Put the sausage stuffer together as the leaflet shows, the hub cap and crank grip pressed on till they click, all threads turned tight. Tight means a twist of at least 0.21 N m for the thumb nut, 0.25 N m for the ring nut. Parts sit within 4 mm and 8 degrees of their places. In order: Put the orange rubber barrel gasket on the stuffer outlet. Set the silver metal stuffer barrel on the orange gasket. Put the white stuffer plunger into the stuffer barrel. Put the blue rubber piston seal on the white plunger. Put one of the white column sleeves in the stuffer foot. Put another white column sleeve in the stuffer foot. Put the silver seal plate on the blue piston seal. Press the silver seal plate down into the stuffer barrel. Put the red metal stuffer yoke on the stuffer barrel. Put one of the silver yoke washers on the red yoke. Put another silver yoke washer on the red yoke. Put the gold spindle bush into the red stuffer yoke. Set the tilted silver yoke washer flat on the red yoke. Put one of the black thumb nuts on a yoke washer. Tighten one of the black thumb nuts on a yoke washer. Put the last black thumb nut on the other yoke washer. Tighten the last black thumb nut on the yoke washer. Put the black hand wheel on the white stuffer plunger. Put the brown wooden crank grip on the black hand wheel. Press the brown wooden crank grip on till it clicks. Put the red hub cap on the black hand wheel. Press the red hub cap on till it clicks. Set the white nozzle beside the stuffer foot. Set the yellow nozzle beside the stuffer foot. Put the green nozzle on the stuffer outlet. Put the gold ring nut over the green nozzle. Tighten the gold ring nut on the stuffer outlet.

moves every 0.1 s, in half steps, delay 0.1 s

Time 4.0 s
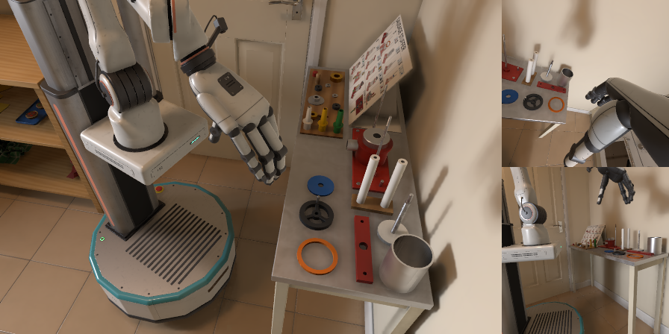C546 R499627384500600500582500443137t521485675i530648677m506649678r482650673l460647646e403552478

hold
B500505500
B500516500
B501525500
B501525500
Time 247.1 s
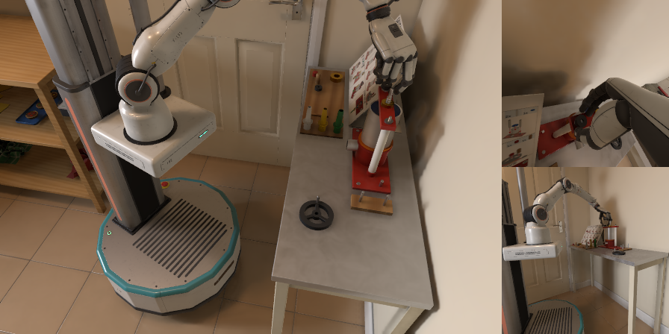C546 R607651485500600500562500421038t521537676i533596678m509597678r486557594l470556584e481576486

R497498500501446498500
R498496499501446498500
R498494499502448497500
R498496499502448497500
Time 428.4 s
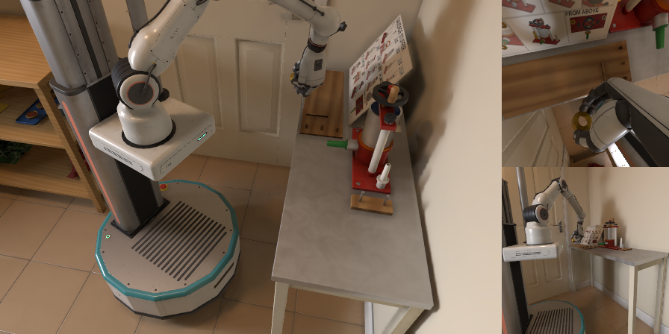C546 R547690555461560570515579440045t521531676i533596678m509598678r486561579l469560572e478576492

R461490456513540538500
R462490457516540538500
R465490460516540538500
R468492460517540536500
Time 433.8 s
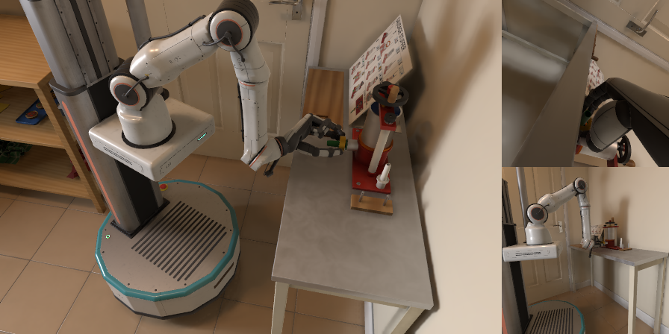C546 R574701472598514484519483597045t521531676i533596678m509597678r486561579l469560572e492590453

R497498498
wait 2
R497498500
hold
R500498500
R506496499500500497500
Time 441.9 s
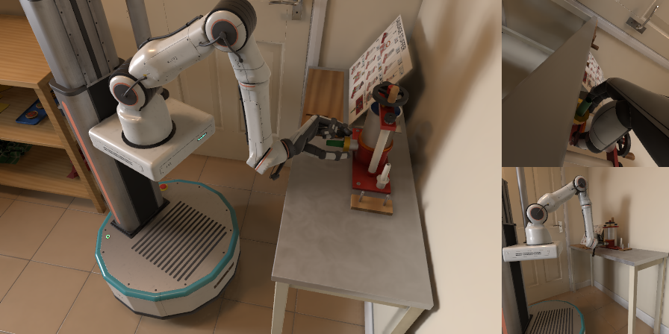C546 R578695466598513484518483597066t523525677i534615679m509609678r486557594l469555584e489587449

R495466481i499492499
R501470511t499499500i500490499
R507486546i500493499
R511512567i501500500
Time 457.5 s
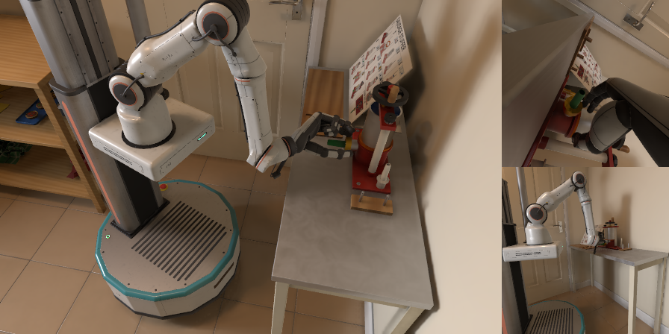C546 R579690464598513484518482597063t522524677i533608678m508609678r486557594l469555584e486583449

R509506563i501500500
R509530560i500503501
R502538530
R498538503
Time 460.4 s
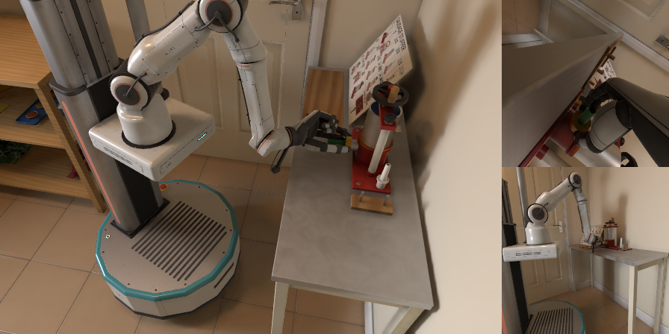C546 R580700472597513479519516597045t521529676i534596678m509594678r486557592l470556582e486581458

Rt503531493i498481495m500485494r500500496l501501497
Rr500500496l500501497
Rr500501496l500500497
Rr499501496l500501497
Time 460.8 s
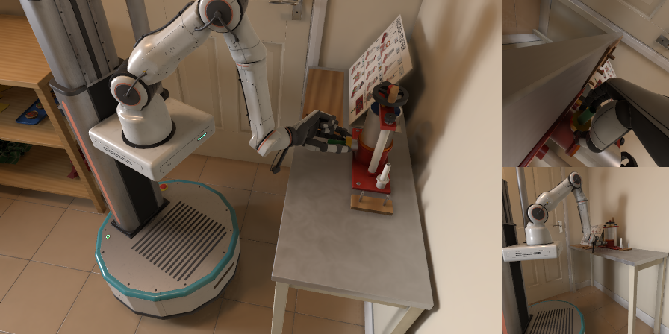C546 R580700472597513479519516597044t521530676i535596678m509593678r486557587l470557578e486581458

hold
R497498498507500498500m499485495r499501496l500501497
R497498498519500495500
R498498496532500492500r500502497l500501498
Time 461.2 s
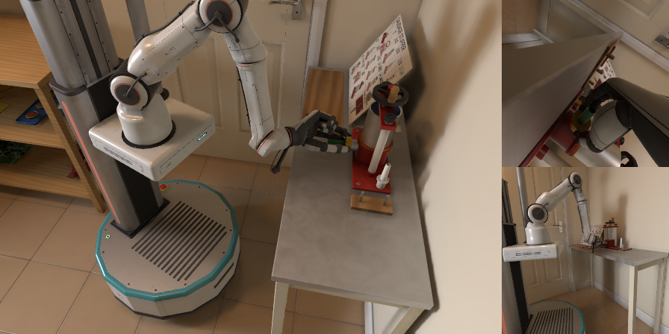C546 R580700472597513480519512598044t520530676i535595678m509594678r486558582l469559574e487583457

R498496496537500491500
R498496496539500490500
R498498496539500490500t506531492i496482495r499502499
R498498496532500492500
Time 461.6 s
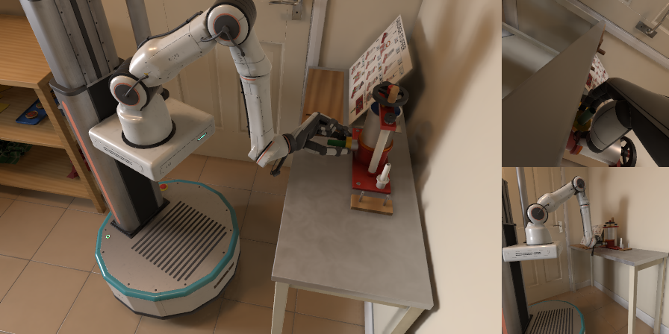C546 R580700472598513483519484597043t520530676i535595678m509593678r486560580l469560573e493591453

R497498498517500495500
R498498499505500497500
hold
hold
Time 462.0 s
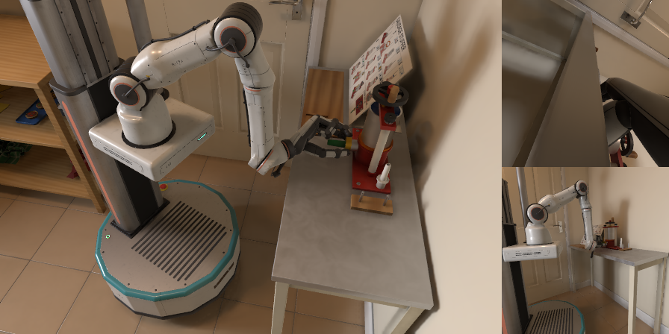C546 R580700471598512485518473595044t520530676i534595678m509593678r485561580l469560573e494594452

R498498499512500497500
R497498498527500495500
R497498498531500494500t507531492
R497498498529500492500
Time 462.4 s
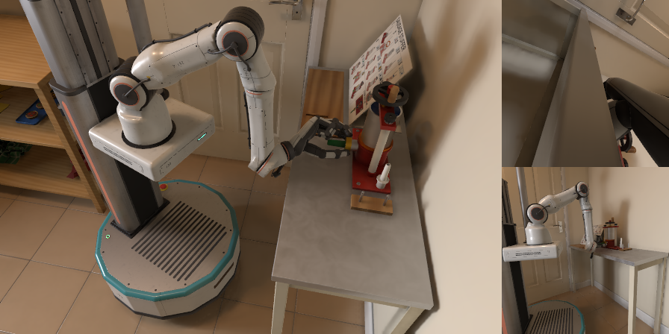C546 R580700471598512486517462591044t519530676i534595678m509594678r485561580l469560573e497599451

R498498499519500495500
Rt509531493
R498496499
Rt511532492
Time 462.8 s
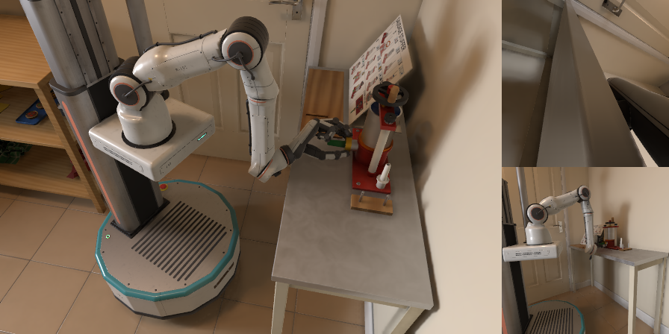C546 R580700471599511488516453587044t518530676i534595678m509594678r485561580l469560573e498601451

Rt509524495i498486496m499488495
Rt503508499i499495499m500496499
R498498499t499500500i500501500m500501500
Rt499499500m500501500
Rt500498500i500502500m500502500
Rt500498500i500502500m500502500
Rt501495500i499507500m500507500r500499502l500499502
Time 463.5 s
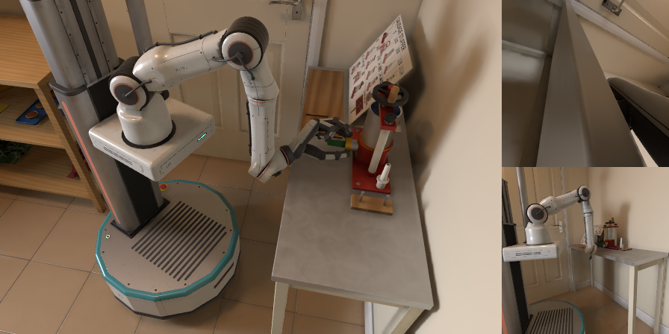C546 R580700471599511488516452586049t517527676i534598679m509597679r485561580l469560573e498602451

Rt502492500i499512499m500513499r500500505l500500504
Rt503496500r500498505l500498505
Rt502500500i500505500r500497509l502497508
Rt502503500m499501500l502497505
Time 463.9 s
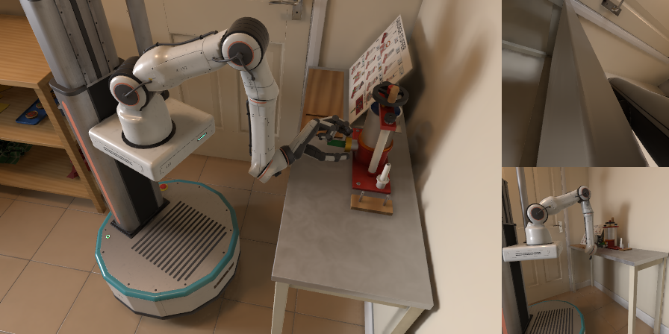C546 R580700471599511488516452586067t520521676i534609678m510609678r485559585l468558578e498602451

Rr500499506l501498504
Ri500499500l500500502
Rr500500503l500500502
hold
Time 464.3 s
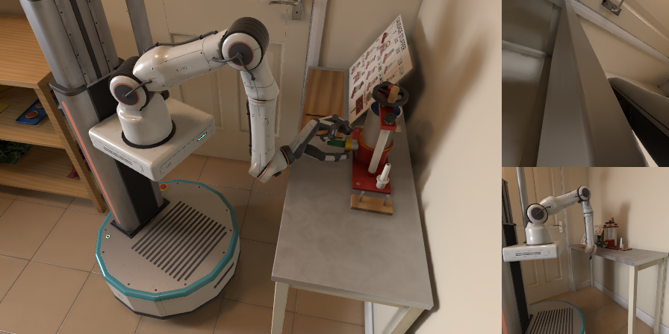C546 R580700471599511488516452586065t521524676i534609678m509609678r486557593l469555584e498602451

R497498500498500499500l501500501
R497496500486500502500
R499496502472500506500
R499496502467502507500
R497498500465500508500
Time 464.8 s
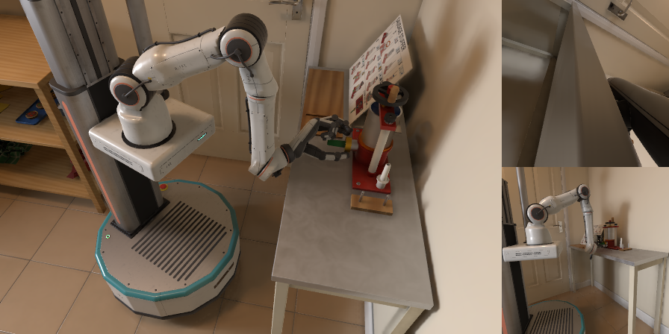C546 R580700471598511486517461591064t521524676i534609678m509609678r486557594l470555585e497598451

R497498500465500508500
R497498500465500508500
R496498502467500510500
R497496500467500510500
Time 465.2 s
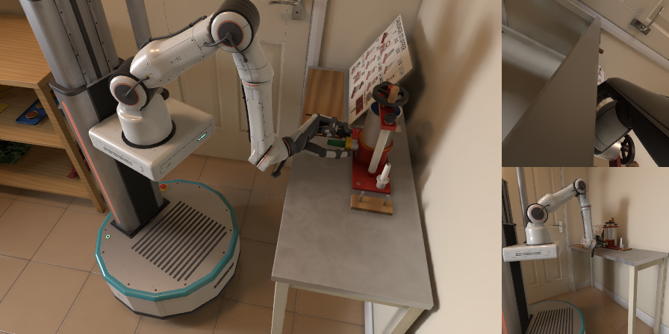C546 R580700472598512483519491598064t521524676i534609678m509609678r486557594l470555585e491588454

R496496502468500508500
R496498502471500508500
R497498500482500506500
hold
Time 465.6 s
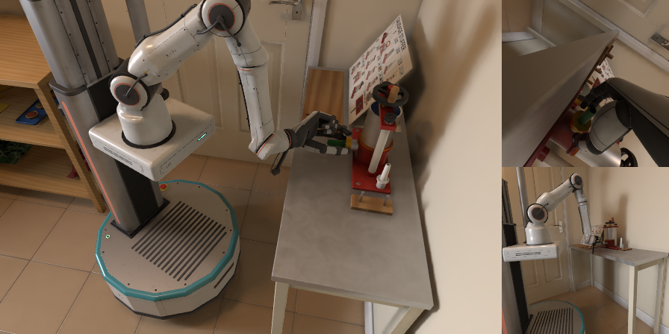C546 R580700472597513480519515597064t521524676i534609678m509609678r486557594l470555585e486582458

R497498500500500500500
R497498500t500502500i500497500m500498500
Rt500505500i500494500m500495500
hold
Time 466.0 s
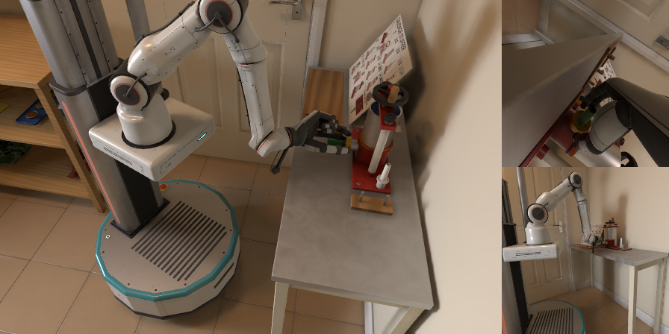C546 R580700472597513479518516597062t521525676i534607678m509608678r486557594l470555585e486581458

Rt500504500i500494500m500495500
Rt500503500i500494500m500495500
Rt500498500i500494500m500495500
Rt500498500i500494500m500495500
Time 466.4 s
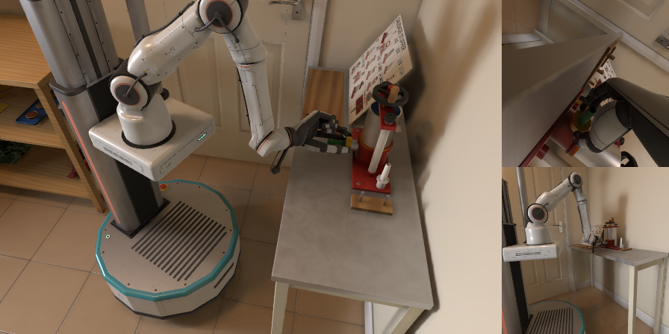C546 R580700472597513479518515597051t521528677i534599678m508601678r486557594l470555585e486581458

Ri500499500m500496500
Rm500496500
Rm500496500
Rm501496500
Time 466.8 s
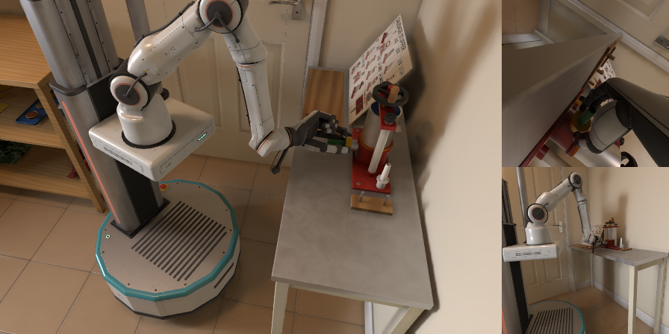C546 R580700472597513480518515597050t521526676i534598679m508596678r486557594l470555585e486581458

Rt500506499i500496499m500498499r500500499
Rt501518497i499490497m500493497r500501496l500500497
Rt502529494i498485496m499488495r500500496l501500496
Rt503531493i498484496m499486495r500500496l501501496
